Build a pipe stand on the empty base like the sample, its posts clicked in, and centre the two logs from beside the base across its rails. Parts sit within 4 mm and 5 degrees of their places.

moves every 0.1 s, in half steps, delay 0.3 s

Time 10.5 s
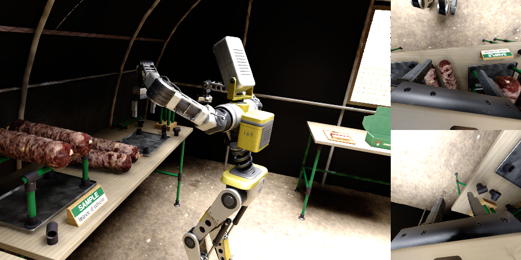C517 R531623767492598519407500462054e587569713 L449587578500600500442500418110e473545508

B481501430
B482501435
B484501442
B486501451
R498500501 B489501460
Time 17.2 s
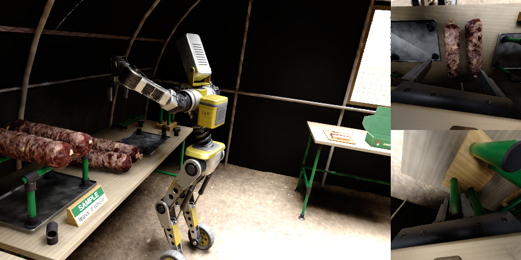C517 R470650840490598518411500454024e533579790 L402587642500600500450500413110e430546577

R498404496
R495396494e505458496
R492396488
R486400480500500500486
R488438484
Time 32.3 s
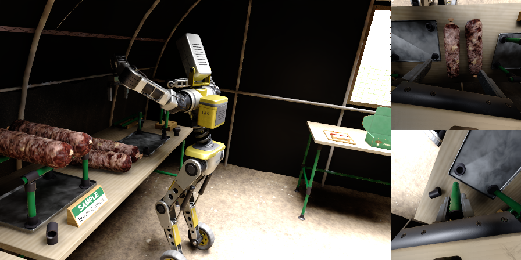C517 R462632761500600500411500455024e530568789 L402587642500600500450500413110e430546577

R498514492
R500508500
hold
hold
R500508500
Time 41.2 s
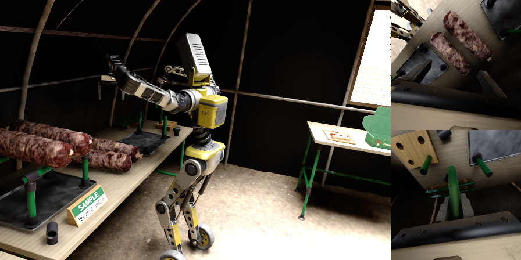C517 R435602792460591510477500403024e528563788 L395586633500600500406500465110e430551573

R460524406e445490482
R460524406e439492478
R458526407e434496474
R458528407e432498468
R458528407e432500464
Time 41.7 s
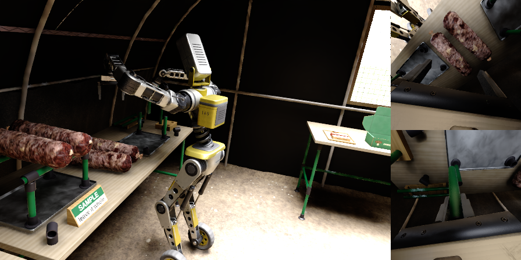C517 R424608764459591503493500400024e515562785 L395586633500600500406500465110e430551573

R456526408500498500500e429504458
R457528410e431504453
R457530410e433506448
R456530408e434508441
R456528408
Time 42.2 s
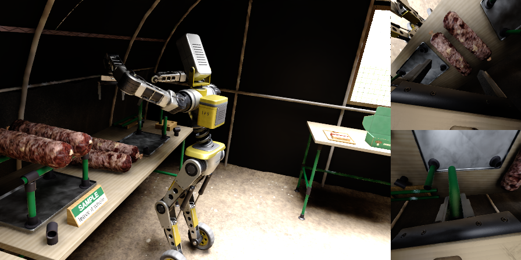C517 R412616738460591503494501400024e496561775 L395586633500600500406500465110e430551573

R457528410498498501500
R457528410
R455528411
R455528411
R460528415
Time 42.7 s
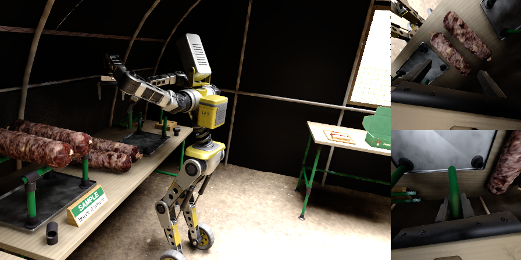C517 R401624713460592502494500400024e478564757 L395586633500600500406500465110e430551573

R469528435
R479524457501498502500
R490520478
R497514495
R500508500
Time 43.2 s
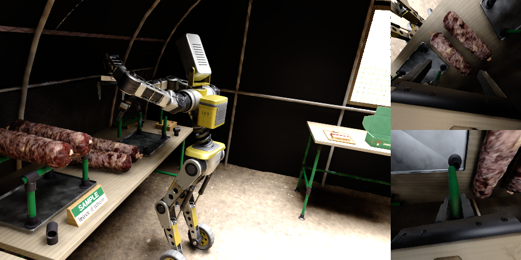C517 R390632690460591502495500400024e466571735 L395586633500600500406500465110e430551573

hold
hold
hold
R499508503
R500516504
R500520504
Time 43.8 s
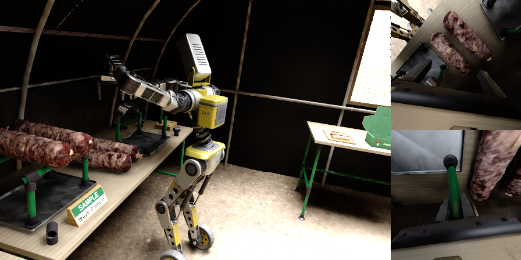C517 R388636687459591502495500400024e465574732 L395586633500600500406500465110e430551573

R501518502
R500520500
R500524500
R500526500
R500526500
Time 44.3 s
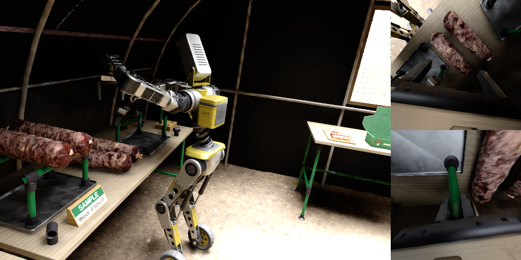C517 R388639688459591502495500400024e465576732 L395586633500600500406500465110e430551573

R500534500
R500532500
R500538500
R498536501
hold
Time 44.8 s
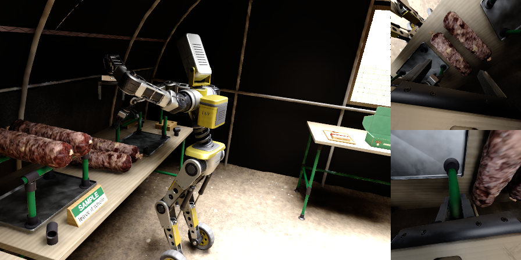C517 R388644688459591502495500400024e465578731 L395586633500600500406500465110e430551573

R500520500
hold
hold
R500510500
R500504500499500498525
R500502500
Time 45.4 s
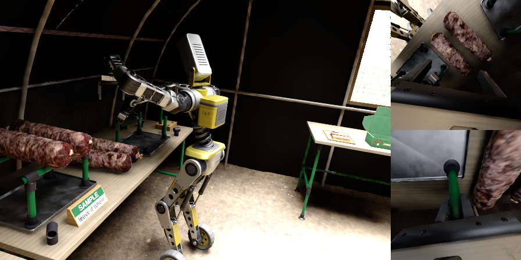C517 R388647688459591502495500400024e465580731 L395586633500600500406500465110e430551573

R498502501500500500500
hold
R500494500
R500474500
R500448500
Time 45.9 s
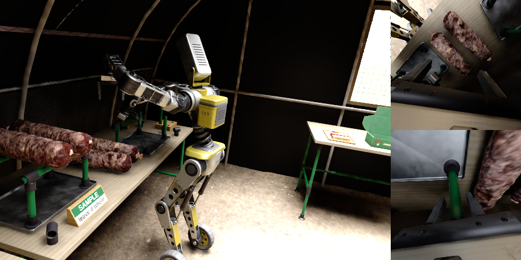C517 R388648688459591502495500400049e465580731 L395586633500600500406500465110e430551573

R502420504
R504406509
R515418531
R526442554
R535470578
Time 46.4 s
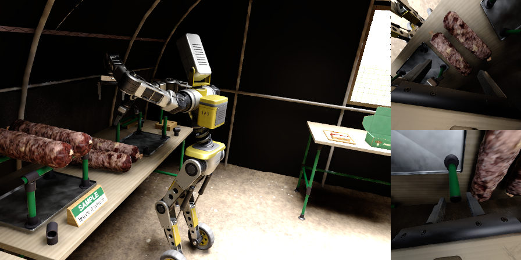C517 R388634688459591502495500400049e465574733 L395586633500600500406500465110e430551573

R542490593
R546498600
R547498599500500500503
R546498597
R545500598
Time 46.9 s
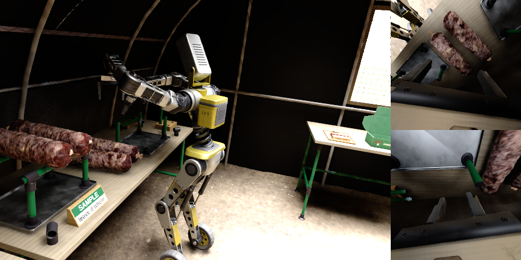C517 R397623707459591502495500400049e473565750 L395586633500600500406500465110e430551573

R546500600
R546500600
R545500598e573500551
R543500599501500497503e572500543
R543498599e572508539
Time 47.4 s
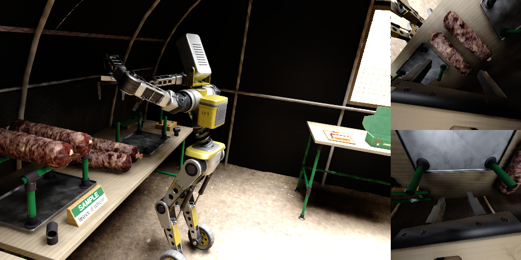C517 R410622735458591502495500400052e491565772 L395586633500600500406500465110e430551573

R545500598499502498500e572512534
R546502600498508496500e563506525
R546502600497514493500
R546502600495522489500
R546504602495530485500
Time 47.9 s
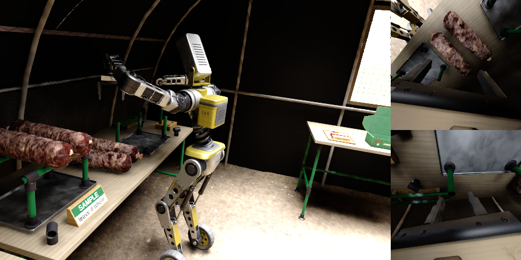C517 R422622763460591502494499400055e511567784 L395586633500600500406500465110e430551573

R545506603493536481500
R544508601491538480500
R544510601489544477500
R544512601490552474500
R540512594490552474500
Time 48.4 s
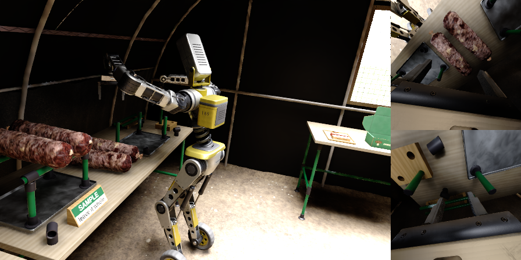C517 R434623791473596505468496405055e521568787 L395586633500600500406500465110e430551573

R536512585489546477500
R525516561492532484500
R515520535498518490500
R507520514500508496500
R502516504
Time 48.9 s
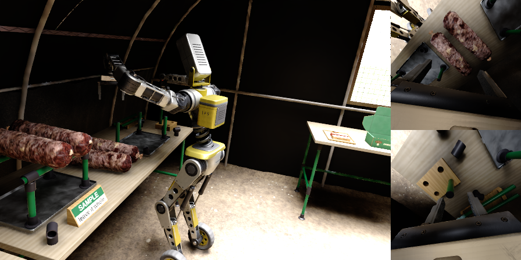C517 R445627817497600500430498429055e513570785 L395586633500600500406500465110e430551573

hold
hold
hold
R500524500500500500496
R500548500500500500491
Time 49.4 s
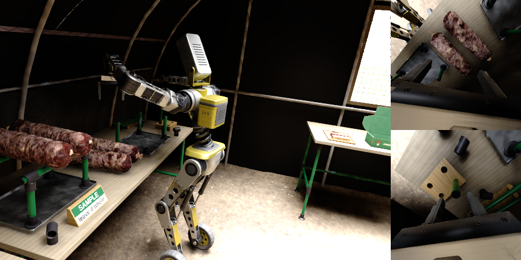C517 R447630819500600500426500433055e509572784 L395586633500600500406500465110e430551573

R500562500e497520499
R500566500500500500497
R499560498
R500550500
R500528500
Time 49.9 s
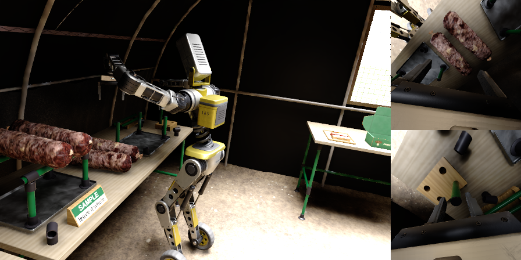C517 R447641819500600500426500433043e509576784 L395586633500600500406500465110e430551573

hold
hold
R501498502501500502472
hold
R500500500
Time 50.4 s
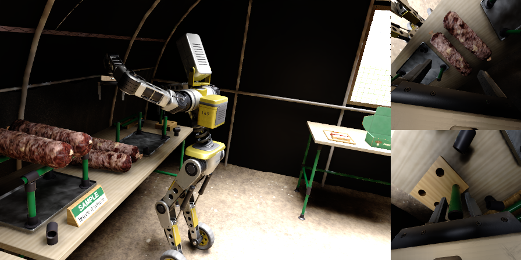C517 R447650819500600500426500433043e508581784 L395586633500600500406500465110e430551573

hold
hold
hold
R500476500
R499448498
R501426493
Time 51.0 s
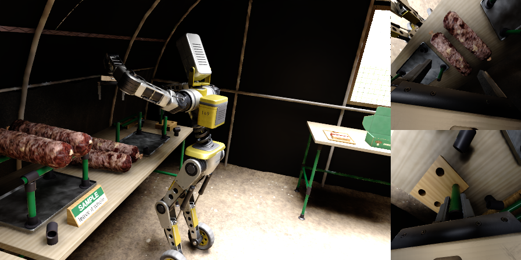C517 R447650819500600500426500433024e508580784 L395586633500600500406500465110e430551573

R501420479
R502432453
R503452423
R503472403
R499484396e521480503
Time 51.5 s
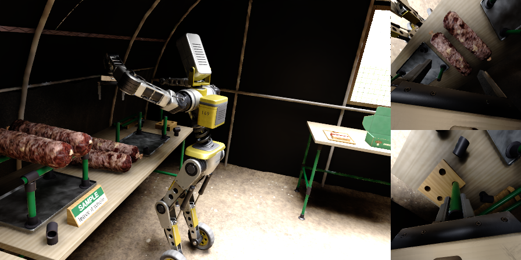C517 R447634816499600500426500433024e512574785 L395586633500600500406500465110e430551573

R496492393e506480499
R494498394
R494500394
R494502394
R494502394
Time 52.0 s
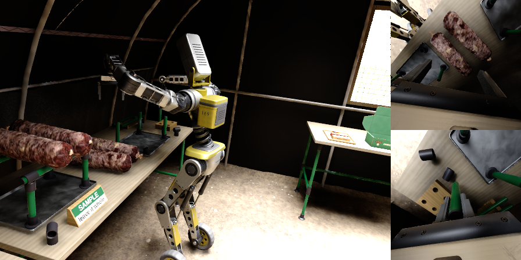C517 R447627789499600501426500433024e519567787 L395586633500600500406500465110e430551573

R494504394
R494504394
R492506395e455486479
R492506395
R492506395
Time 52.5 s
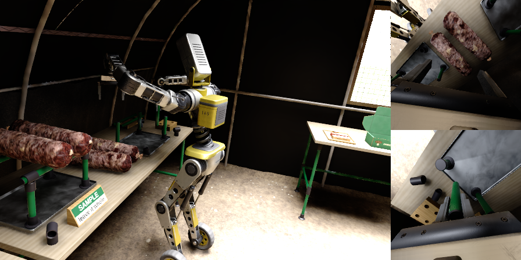C517 R445628759499600501426500433024e514565785 L395586633500600500406500465110e430551573

R494506394
R492506395
R492508395
R492508395e434494445
R492506395e436494440
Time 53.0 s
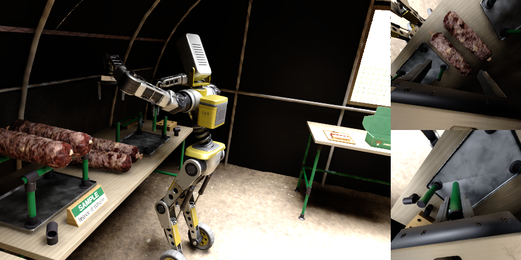C517 R444630730500600501426500433024e499563778 L395586633500600500406500465110e430551573

R492506395e437498433
R492508395e442500430
R493508397
R494506399
R494506403
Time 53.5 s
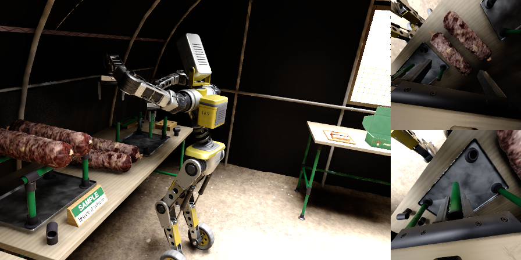C517 R442632701500600501426500433024e482562762 L395586633500600500406500465110e430551573

R494508423
R497510446
R498512472
R498512492
R500508500
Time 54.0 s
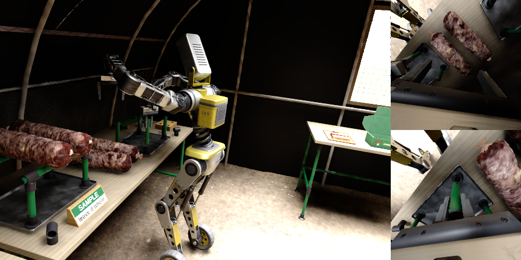C517 R440634676500600501426500433024e469563741 L395586633500600500406500465110e430551573

R500502500
hold
hold
R500508500
R500516500
R500518500
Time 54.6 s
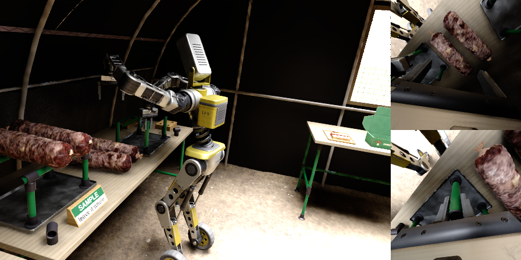C517 R440636674500600500426500433024e468565738 L395586633500600500406500465110e430551573

R501518502
R501522502
R500524500
R499524498
R500526500
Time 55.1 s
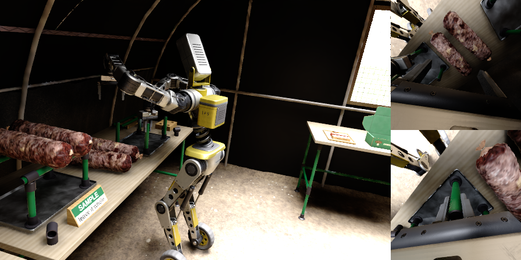C517 R440641674500600500426500433024e468567738 L395586633500600500406500465110e430551573

R500530500
R500530500
R500530500
R498524501499500498500
hold
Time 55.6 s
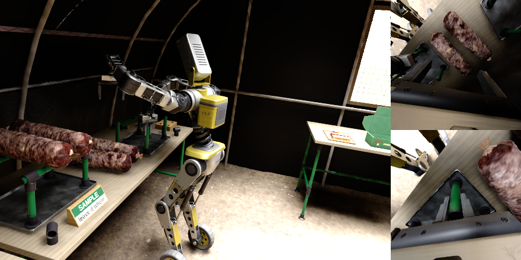C517 R440646674500600500426500433024e467570737 L395586633500600500406500465110e430551573

hold
hold
R500510500
R500504500500500500525
hold
R500500500
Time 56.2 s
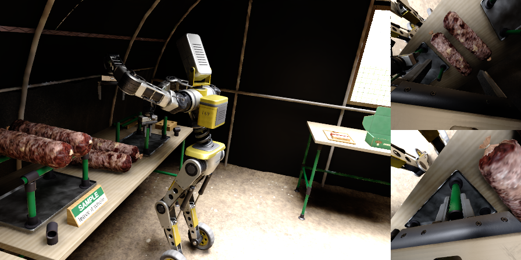C517 R440648674500600500426500433024e467571737 L395586633500600500406500465110e430551573

hold
R500494500
R500474500
R501448502
R502420504
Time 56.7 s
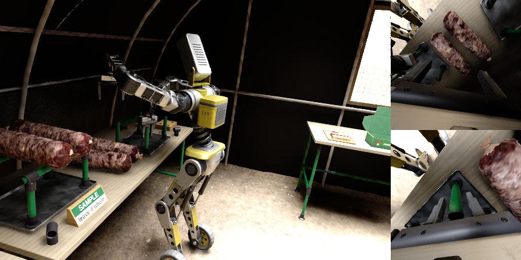C517 R440648674500600500426500433049e467571737 L395586633500600500406500465110e430551573

R505406511500500500505
R516420534
R527442562499500498508e536464562
R536464585e549472579
R541480596500502500507
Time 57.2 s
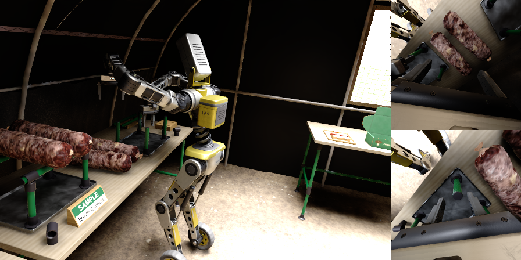C517 R441630676500600500426500433054e469563740 L395586633500600500406500465110e430551573

R543488599
R543490599500500500507
R542494602
R543496604501500497503
R542500602501502497500e592506563
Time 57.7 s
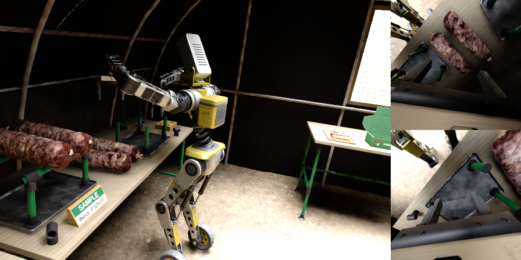C517 R452621700499600500426499433075e483557761 L395586633500600500406500465110e430551573

R542504602502504499500
R541506600
R539510601502504499500
R537516602502506499500
R539520601
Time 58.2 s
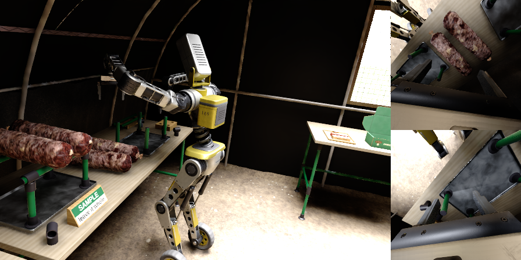C517 R463621729500600500425500434078e508559781 L395586633500600500406500465110e430551573

R539524601502504499500e593526513
R537528600502506499500e585524506
R533534597500506500500e575524500
R533542593500506500500
R531552583502506499500
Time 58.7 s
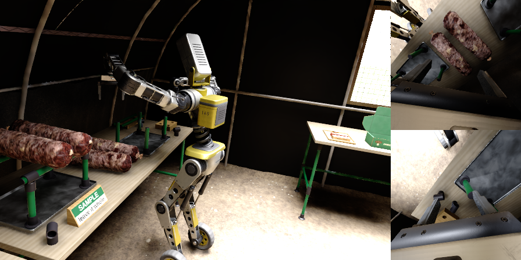C517 R474626757500600500422500437078e536568789 L395586633500600500406500465110e430551573

R525566570502504499500
R517576550
R511580532
R506572517
R502558508
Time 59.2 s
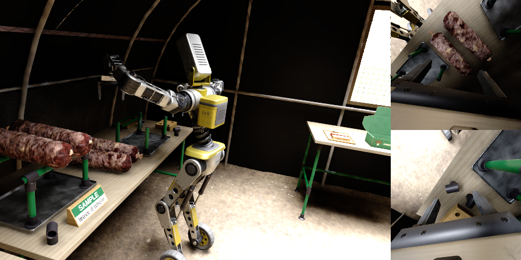C517 R482641779500600500419500441078e552575789 L395586633500600500406500465110e430551573

R501540502
R500522500
R499508498
hold
hold
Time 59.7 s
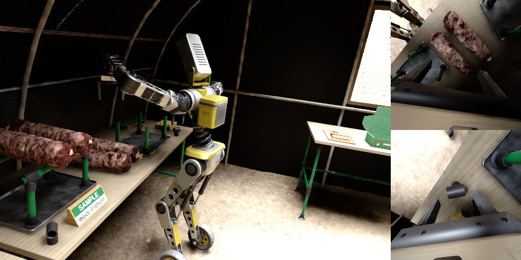C517 R483657783500600500419500441078e551579789 L395586633500600500406500465110e430551573

R500500500
R500502500500500500496
R500518500
R500536500500500500495
R500550500
R500556500500502500497
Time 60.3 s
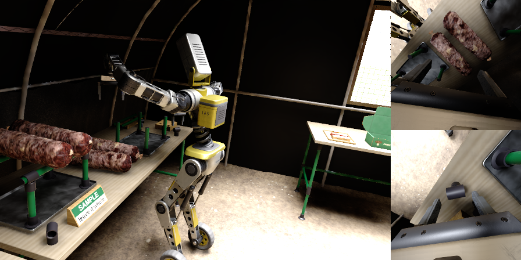C517 R483658783500600500419500441074e551579789 L395586633500600500406500465110e430551573

R500550500e479506503
R500540500
R499520498
R502506499
R500500500
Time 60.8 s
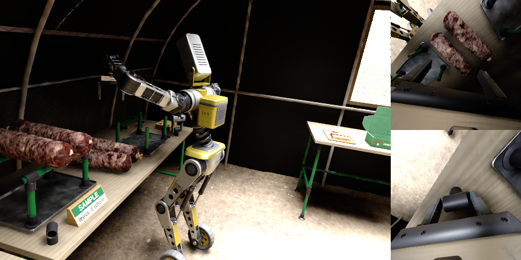C517 R483672783500600500419500442066e546582790 L395586633500600500406500465110e430551573

R500500500500500500472
hold
R500500500
hold
hold
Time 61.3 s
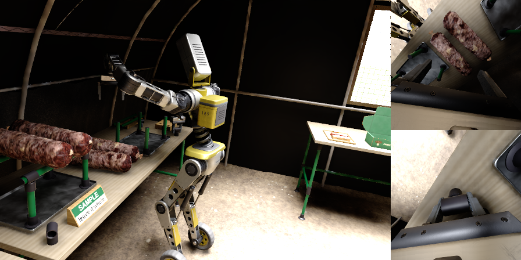C517 R483674782500600500419500442047e545582790 L395586633500600500406500465110e430551573

hold
R500478500
R500454500
R498430496
R495414489500498500500
R493406481500490500500
R492406475500482500500
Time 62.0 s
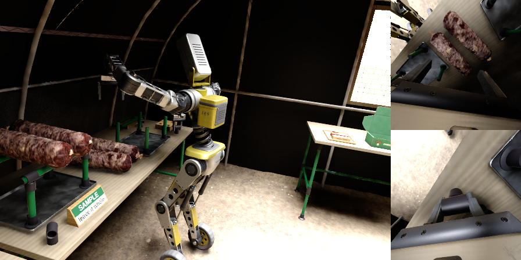C517 R483667782500600500419500442048e547581789 L395586633500600500406500465110e430551573

R489410463500472500500
R485416454499464498500
R480422448499460498500e470472503
R472428442500458500500e464466504
R464434439500460500500
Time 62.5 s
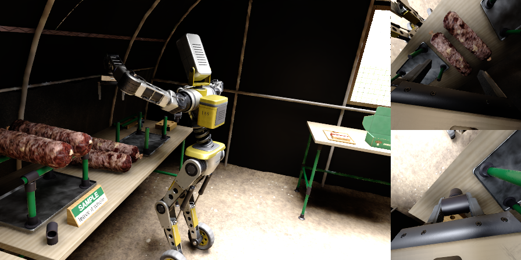C517 R481641775499600501430500429048e551576789 L395586633500600500406500465110e430551573

R453444438500464500500
R443460441498470501500
R441474446498474501500
R452488461500480500500
R468500475500488500500
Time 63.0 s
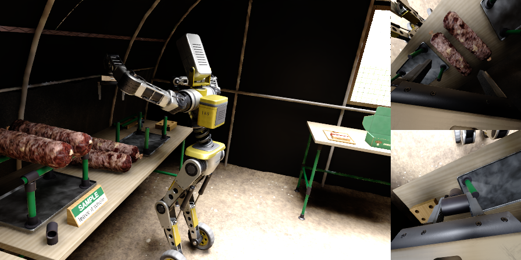C517 R471623759500600501461501408048e538568789 L395586633500600500406500465110e430551573

R485508487
R496512495e495496498
hold
hold
R501500502500498500500
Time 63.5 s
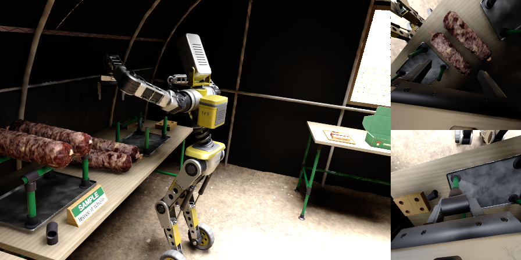C517 R461622751500600500473500404048e524565787 L395586633500600500406500465110e430551573

hold
R500500500
R500502500
R500512500
R503522501500502500500
R503526501
